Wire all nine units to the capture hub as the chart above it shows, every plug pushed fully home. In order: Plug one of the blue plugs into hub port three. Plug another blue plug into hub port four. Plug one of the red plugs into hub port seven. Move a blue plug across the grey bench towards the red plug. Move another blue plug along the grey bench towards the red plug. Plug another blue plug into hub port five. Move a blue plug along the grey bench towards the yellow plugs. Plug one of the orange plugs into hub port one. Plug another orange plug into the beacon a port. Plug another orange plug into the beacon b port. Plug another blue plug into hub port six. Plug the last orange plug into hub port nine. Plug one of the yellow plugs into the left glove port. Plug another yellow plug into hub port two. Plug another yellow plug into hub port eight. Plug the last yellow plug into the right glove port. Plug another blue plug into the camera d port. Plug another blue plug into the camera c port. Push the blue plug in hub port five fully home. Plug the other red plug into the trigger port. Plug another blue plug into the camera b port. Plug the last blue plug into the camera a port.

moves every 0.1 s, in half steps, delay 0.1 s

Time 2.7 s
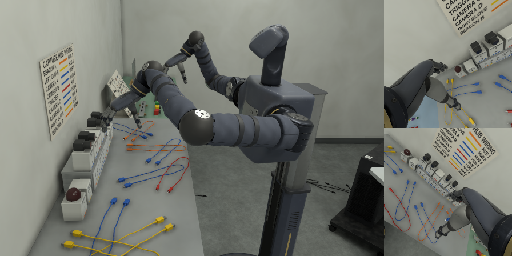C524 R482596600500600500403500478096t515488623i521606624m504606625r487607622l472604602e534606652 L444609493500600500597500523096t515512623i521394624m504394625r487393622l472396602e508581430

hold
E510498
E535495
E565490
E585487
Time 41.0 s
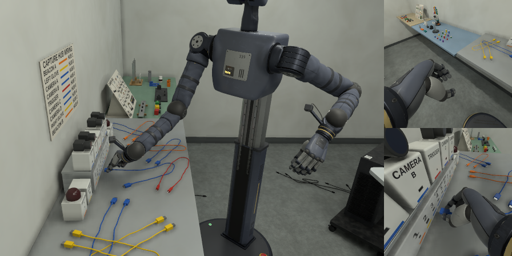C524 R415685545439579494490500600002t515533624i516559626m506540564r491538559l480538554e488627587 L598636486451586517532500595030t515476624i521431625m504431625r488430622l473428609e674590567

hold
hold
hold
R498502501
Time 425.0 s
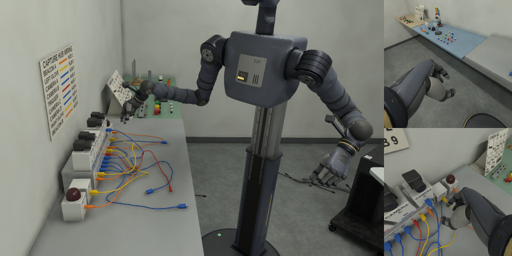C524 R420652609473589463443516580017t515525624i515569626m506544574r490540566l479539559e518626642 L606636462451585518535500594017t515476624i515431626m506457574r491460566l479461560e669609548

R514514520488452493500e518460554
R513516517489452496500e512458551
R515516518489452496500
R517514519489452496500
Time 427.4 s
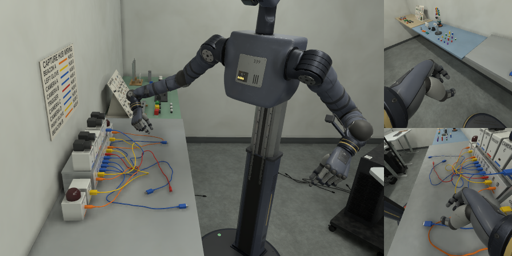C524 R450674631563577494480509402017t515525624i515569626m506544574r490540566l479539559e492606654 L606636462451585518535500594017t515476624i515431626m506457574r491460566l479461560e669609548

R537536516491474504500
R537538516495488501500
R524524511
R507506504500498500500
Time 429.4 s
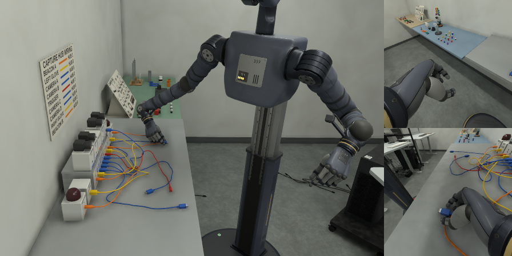C524 R468692636562579499499500400017t516525624i515569626m506544574r490540566l479539559e498612651 L606636462451585518535500594017t515476624i515431626m506457574r491460566l479461560e669609548

hold
Rt499504500i499494500
hold
Rt499504500
Rt500504500i501492499
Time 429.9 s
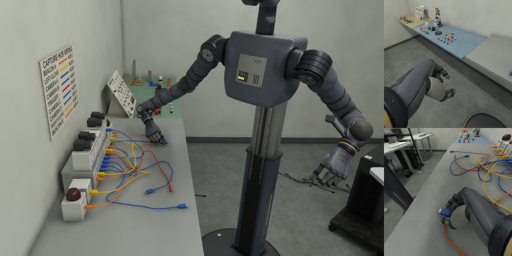C524 R468692636562579499499500400013t515527624i515567626m506544574r490540566l479539559e498612651 L606636462451585518535500594017t515476624i515431626m506457574r491460566l479461560e669609548

Rt500504500i501492499
Ri501493499
Rt499499500i500499500
Rt500514495i502485494m500500499r500500499l500500499
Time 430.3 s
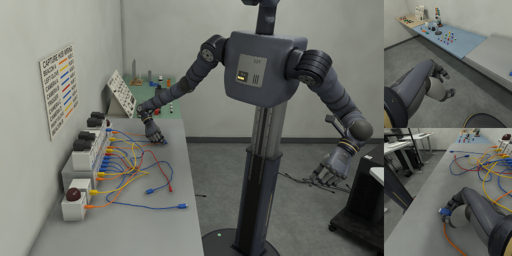C524 R467692636561579499499500400007t516530624i516561626m506544574r490540566l479539559e498612651 L606636462451585518535500594017t515476624i515431626m506457574r491460566l479461560e669609548

Rt502530488i505470486m500500497r500500497l500500497
Rt504540480i508462477l501500497
Rt504539480m500500497r500500497
Rt504540479i507463477m500500497r500500497l501501498
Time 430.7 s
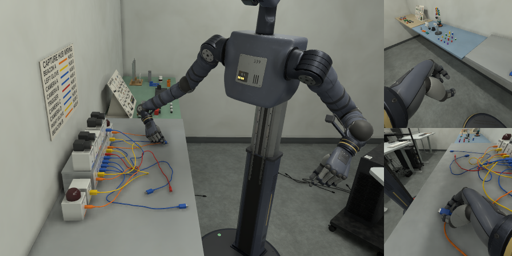C524 R468693636561579499499500400004t516532624i517558625m506544572r490540563l479539557e498612651 L606636462451585518535500594017t515476624i515431626m506457574r491460566l479461560e669609548

Rt504539480i508463477m500500497l500500498
Rm500500497r500500497l500500498
Rm500500497r500500497l500500498
hold
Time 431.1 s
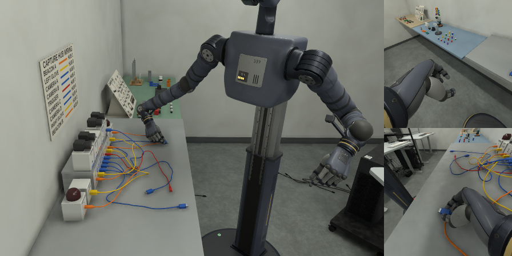C524 R468693636561579499499500400004t516532624i516558625m506544568r491540560l479539555e498612651 L606636462451585518535500594017t515476624i515431626m506457574r491460566l479461560e669609548

Rm500500497r499501498l500501498
hold
Rm500500497l500501498
Rm499496499r500497501l502498502
hold
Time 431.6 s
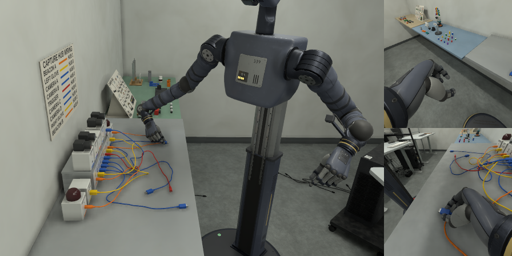C524 R468693636561579499499500400004t516532624i516558625m506544564r490541557l479541552e498612651 L606636462451585518535500594017t515476624i515431626m506457574r491460566l479461560e669609548

hold
hold
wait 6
R500496500
R500492500
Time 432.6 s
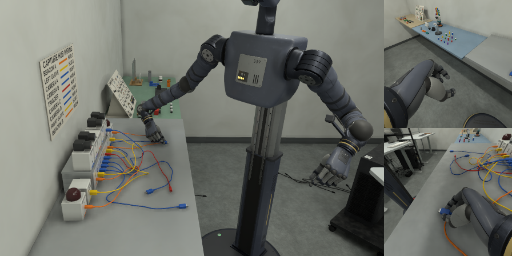C524 R468693636561579499499500400002t516532624i516558625m506540564r490538559l480538554e498612651 L606636462451585518535500594017t515476624i515431626m506457574r491460566l479461560e669609548

R500486500
R501478498
R497460489503504499500
R493444480505510499500
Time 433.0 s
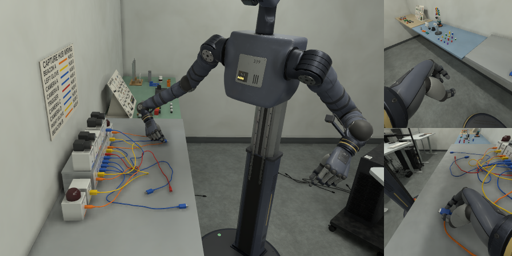C524 R468690636561579499499500400002t516532624i516558625m506540564r490538559l480538554e500611653 L606636462451585518535500594017t515476624i515431626m506457574r491460566l479461560e669609548

R488440468511520497500e530474533
R485444462516530496500
R481450461517536498500
R480456463516540500500
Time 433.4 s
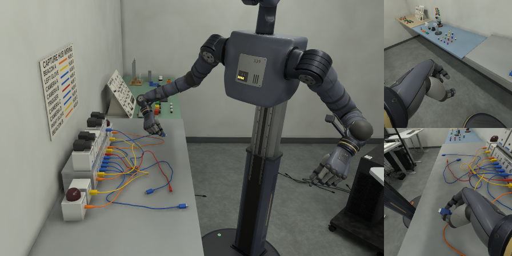C524 R465677629562578497484509402002t516532624i516558625m506540564r490538559l480538554e506606660 L606636462451585518535500594017t515476624i515431626m506457574r491460566l479461560e669609548

R480464466516540500500
R479470467515540502500
R479472467514542503500
R480474470513542501500
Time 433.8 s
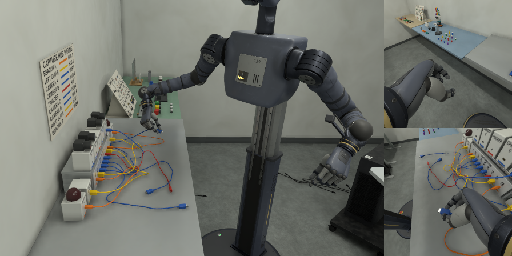C524 R461669621560579489456521413002t516532624i516558625m506540564r490538559l480538554e514604663 L606636462451585518535500594017t515476624i515431626m506457574r491460566l479461560e669609548

R479478472513540501500
R479480472512540502500
R480482475511542501500
R481484477509542500500
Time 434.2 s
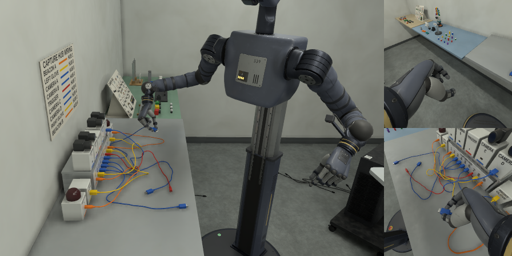C524 R456663614553582479431528433002t515532624i516558625m506540564r490538559l480538554e520604665 L606636462451585518535500594017t515476624i515431626m506457574r491460566l479461560e669609548

R479486476508542502500
R479488476506544501500
R481488477506544501500
R481490480506542501500
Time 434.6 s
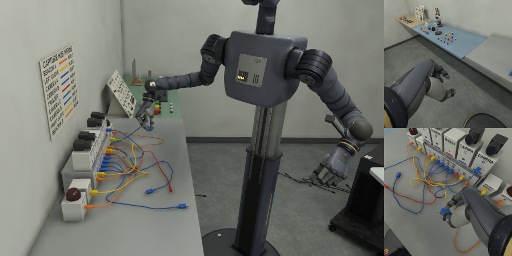C524 R451660608544584468413531462002t515532624i516558625m506540564r490538559l480538554e524605664 L606636462451585518535500594017t515476624i515431626m506457574r491460566l479461560e669609548

R480490479504542500500
R480492479504544500500
R480494482503544502500
R482494483501542503500
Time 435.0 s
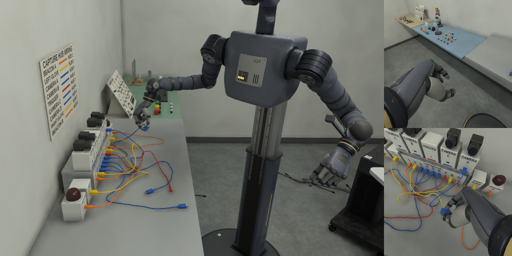C524 R446658603531586459405531493002t515532624i516558625m506540564r490538559l480538554e526609661 L606636462451585518535500594017t515476624i515431626m506457574r491460566l479461560e669609548

R483494481500542504500
R482494483501542505500
R480496482501542505500
R480496482501544505500
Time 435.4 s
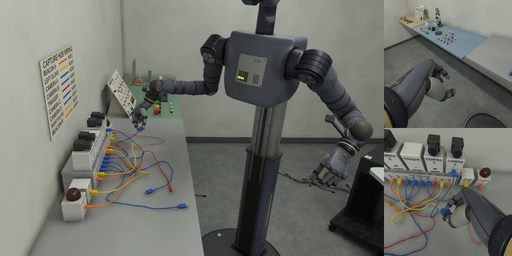C524 R441657599513587452407528525002t515532624i516558625m506540564r490538559l480538554e529617654 L606636462451585518535500594017t515476624i515431626m506457574r491460566l479461560e669609548

R482498483500542507500
R482498483500542507500
R482498483500542507500
R482500483501542510500e500536440
